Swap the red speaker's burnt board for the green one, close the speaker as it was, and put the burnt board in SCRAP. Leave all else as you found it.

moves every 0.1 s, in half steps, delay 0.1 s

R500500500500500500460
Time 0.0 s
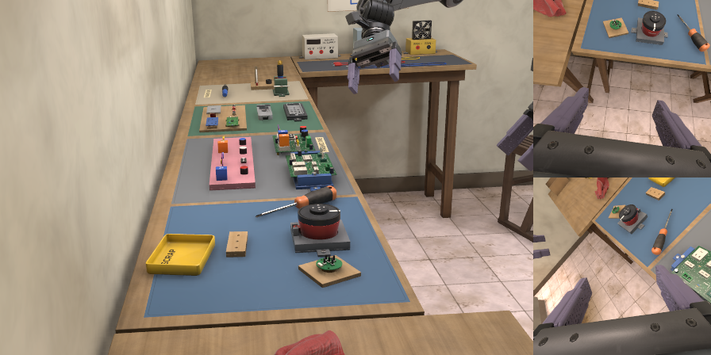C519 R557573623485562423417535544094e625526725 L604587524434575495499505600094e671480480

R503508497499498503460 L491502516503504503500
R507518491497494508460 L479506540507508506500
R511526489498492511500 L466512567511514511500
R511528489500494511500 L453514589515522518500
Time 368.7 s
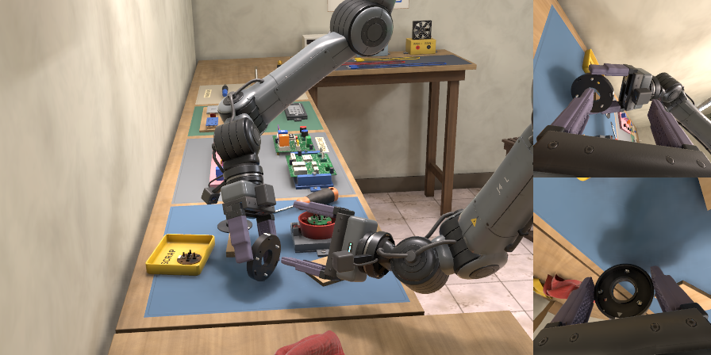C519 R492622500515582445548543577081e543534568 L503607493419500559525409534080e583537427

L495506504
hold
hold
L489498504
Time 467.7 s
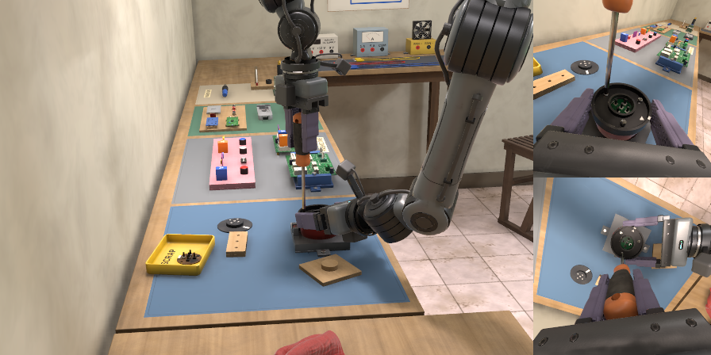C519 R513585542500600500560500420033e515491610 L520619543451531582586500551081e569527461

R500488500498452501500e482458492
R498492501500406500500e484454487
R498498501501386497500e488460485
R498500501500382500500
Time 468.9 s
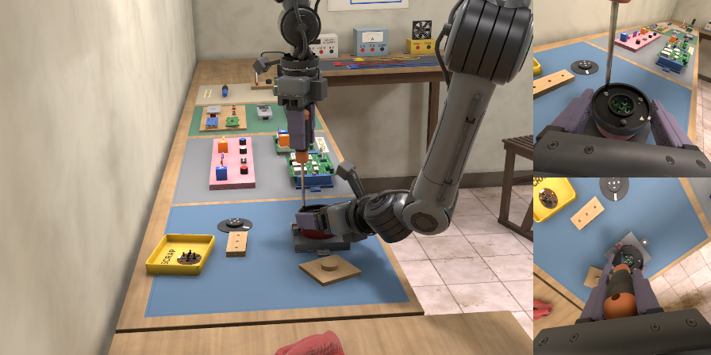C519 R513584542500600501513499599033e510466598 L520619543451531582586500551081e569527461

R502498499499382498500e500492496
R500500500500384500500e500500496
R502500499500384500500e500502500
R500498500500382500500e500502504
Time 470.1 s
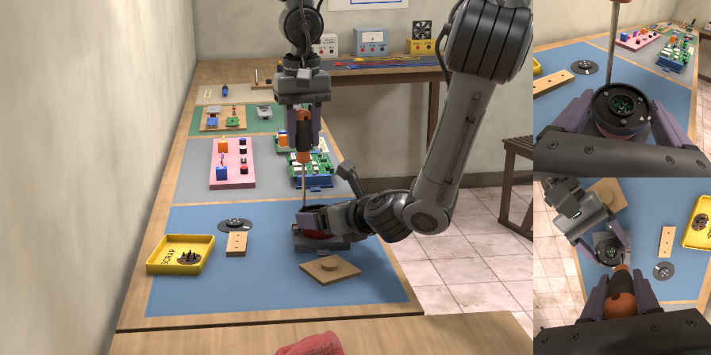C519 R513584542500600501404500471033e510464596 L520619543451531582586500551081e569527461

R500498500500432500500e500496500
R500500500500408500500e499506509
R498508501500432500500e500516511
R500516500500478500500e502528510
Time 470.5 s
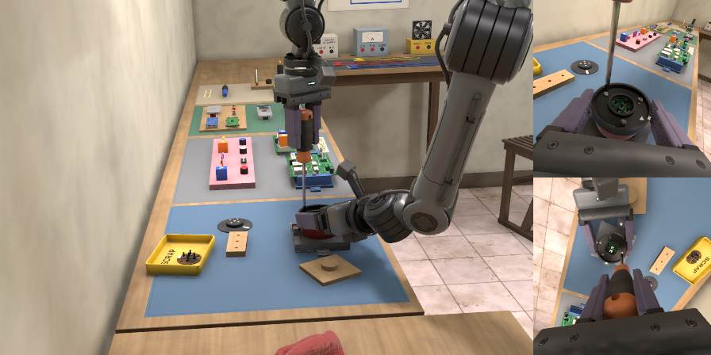C519 R513584542499600500429500429033e510465597 L520619543451531582586500551081e569527461

R502514499500540500500e503544518
R500506500500590500500e503548531
R500506500498614501500
R500506500498620501500
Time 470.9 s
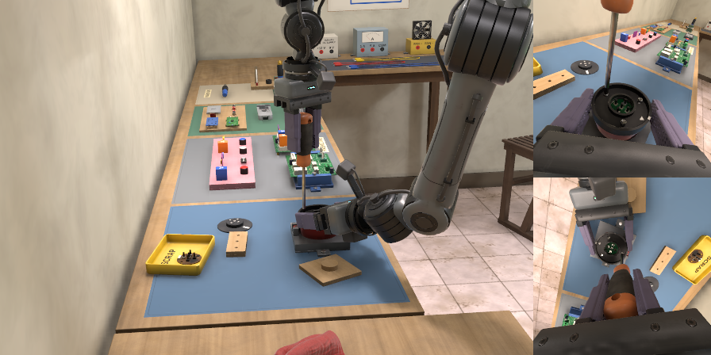C519 R513585542499600501404500472033e510474602 L520619543451531582586500551081e569527461

R500506500500620500500
R500506500500620500500e508534516
R500506500498620501500
R500506500498622501500
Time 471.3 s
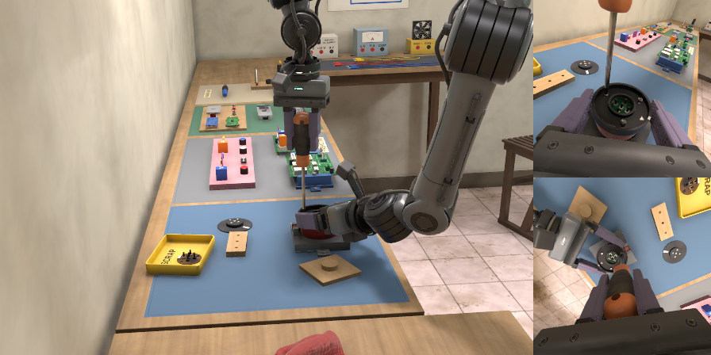C519 R513585541500600502412499547033e512482605 L520619543451531582586500551081e569527461

R500506500500622500500e510534515
R500506500500620500500
R500506500500620500500e508522510
R501506502498620501500e506514509
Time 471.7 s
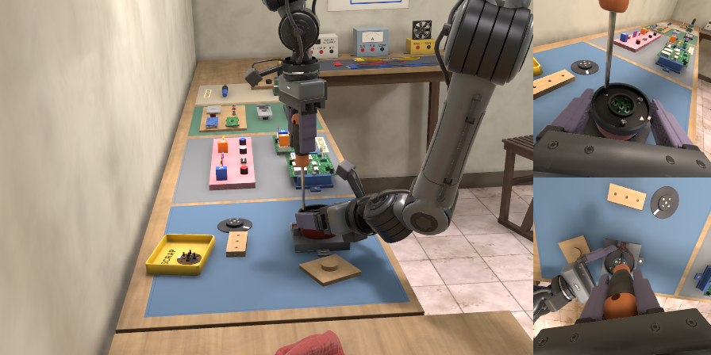C519 R513585541501600502482499598033e514488608 L520619543451531581586500551081e569527461

R501506502500620500500e502506506
R500506500500620500500e505512507
R500506500500620500500e504508505
R503506501500622500500e505510507
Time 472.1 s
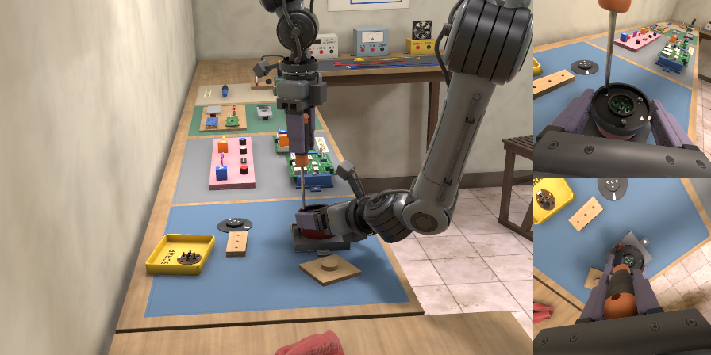C519 R512585542501600501565499576033e515490609 L520619543451531582586500551081e569527461

R503506501500620500500e503508507
R503506501500620500500e503510507
R503506501500620500500e502506506
R503506501500620500500e505510507
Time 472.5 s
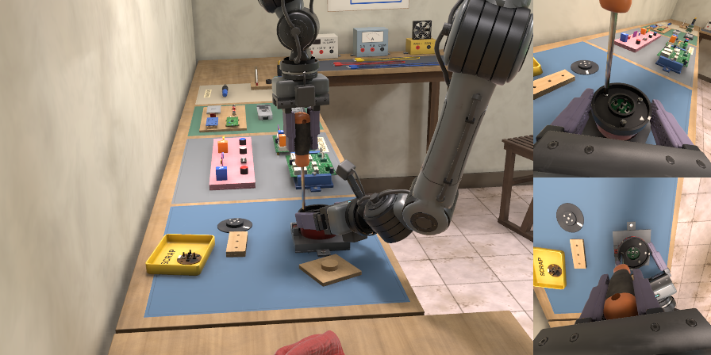C519 R513585542501600500599499485033e515491610 L520619543451531582586500551081e569527461

R503506501500620500500e504506505
R502504499500616500500
R502498499500576500500e502506506
R500490500498524501500e492484501
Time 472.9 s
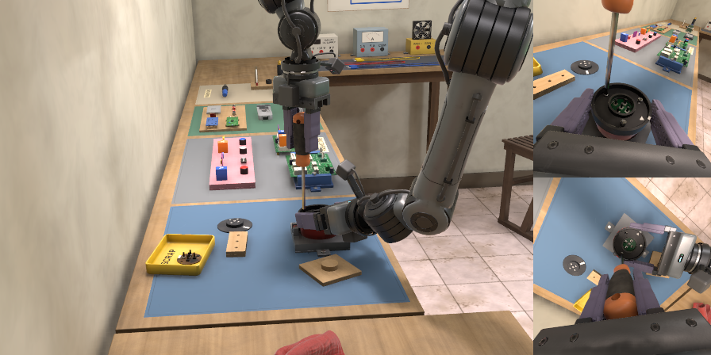C519 R513585542500600500564500423033e516493611 L520619543451531582586500551081e569527461

R500488500499462498500e483464496
R500492500500412500500e483458489
R499496498500388500500e486462486
R499498498500382500500
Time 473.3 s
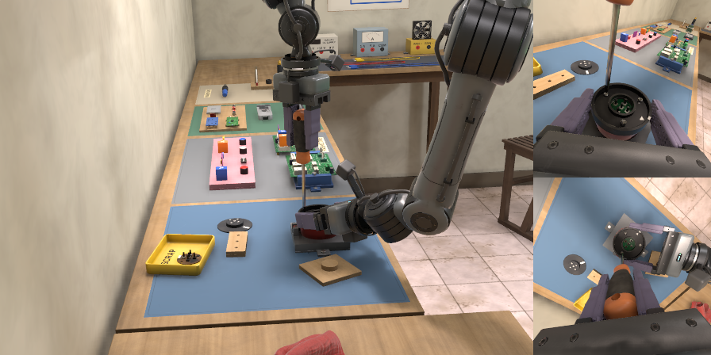C519 R513584542500600499588500453033e513485609 L520619543451531582586500551081e569527461

R499500498500382500500
R500500500500382500500
R498500501500382500500
R500500500499382498500
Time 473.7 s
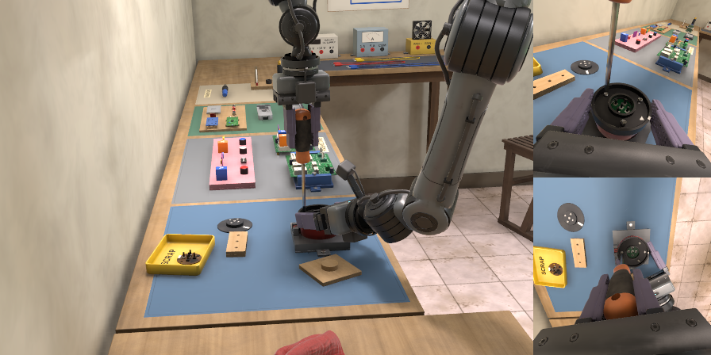C519 R513584542501600500592499540033e511478605 L520619543451531582586500551081e569527461

R500500500500382500500
R500498500500382500500
R501498497500382500500e496454467
R500500500500382500500
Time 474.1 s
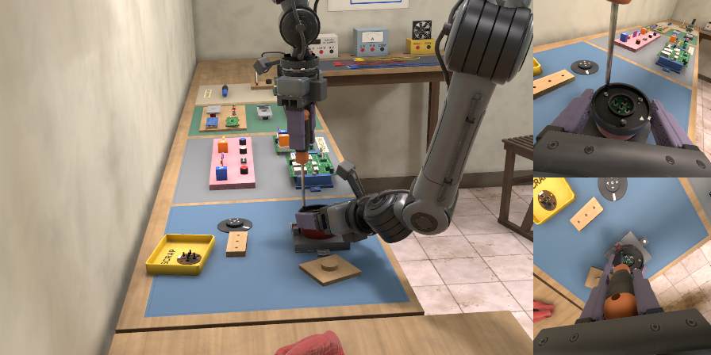C519 R513584542501600501526499596033e510470600 L520619543451531582586500551081e569527461

R500500500500382500500e500472478
R500498500499382498500e500486489
R500498500499382498500e500494494
R500500500500382500500e500500500
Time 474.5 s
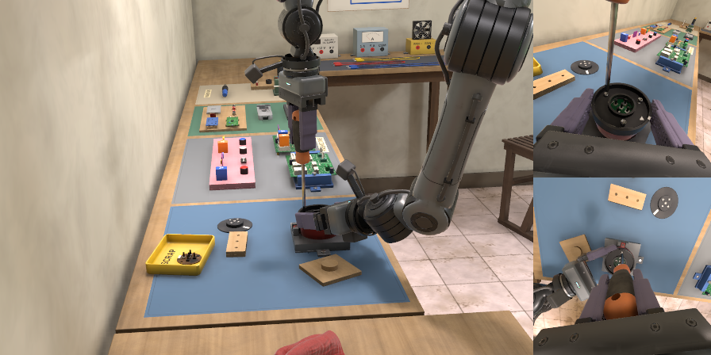C519 R513584541501600501441499581033e510465596 L520619543451531582586500551081e569527461

R503500501500382500500e500502500
R503500501500386500500e500494500
R500500500500412500500e500494500
R500500500500442500500e500502504
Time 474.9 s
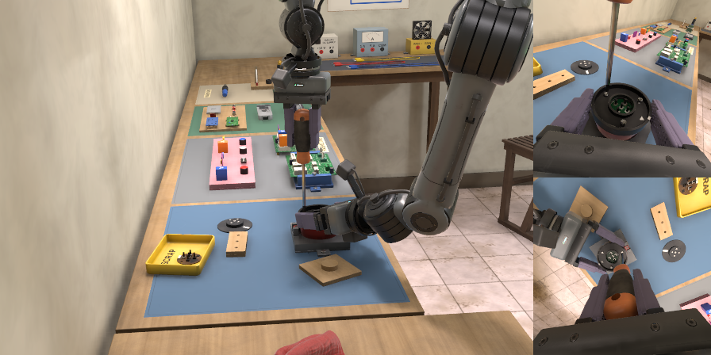C519 R513584542499600501400499503033e510465596 L520619543451531582586500551081e569527461

R500500500499458498500
R500500500499462498500
R499498498500462500500e500494496
R500498500500462500500e500504504
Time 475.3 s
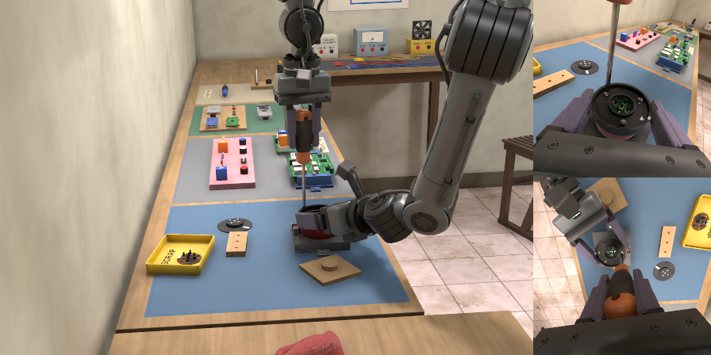C519 R513584541500600501404500472033e510464596 L520619543451531582586500551081e569527461

R501500502500462500500
R500500500500462500500
R499500498500462500500e500494496
R498500501500464500500e500504504
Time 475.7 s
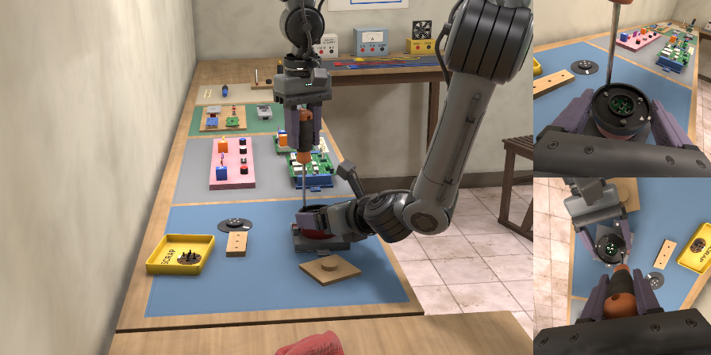C519 R513584542499600501414500448033e510464595 L520619543451531582586500551081e569527461

R499500503500464500500e499508509
R500500500500462500500
R500500500500472500500
R500498500
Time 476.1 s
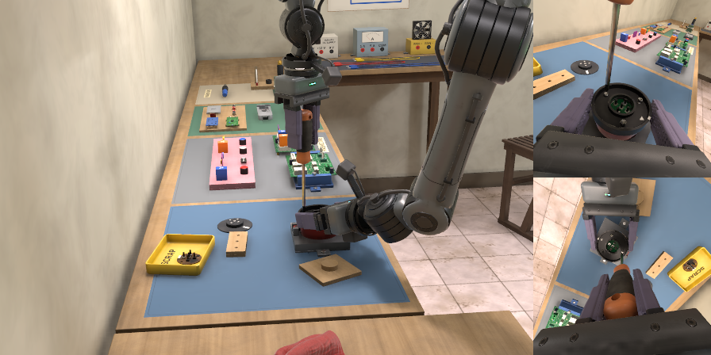C519 R513584542499600500432500427033e510464596 L520619543451531582586500551081e569527461

hold
hold
R500510500
R499518498498508501500e501528508
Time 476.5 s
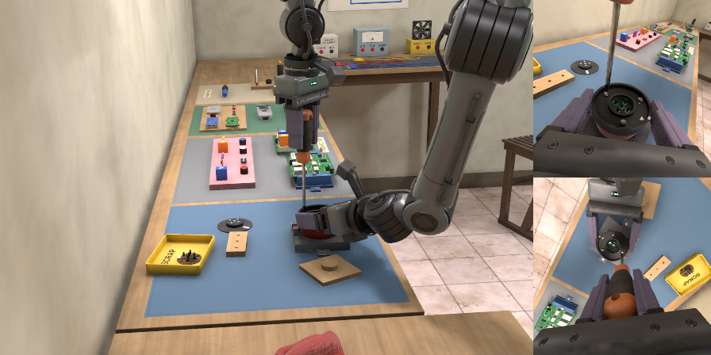C519 R513584542499600500433500425033e510464596 L520619543451531582586500551081e569527461

R501514497498546501500e501546525
R499508498498588501500e502550532
R500508500498608501500
R500508500498612501500
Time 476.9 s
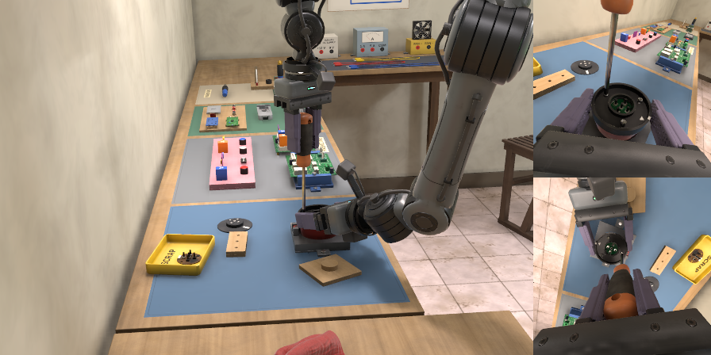C519 R513585542499600501404500471033e510473601 L520619543451531581586500551081e569527461

R500508500498612501500
R500508500498612501500
R500508500498612501500e508532516
R500508500498612501500e508528510
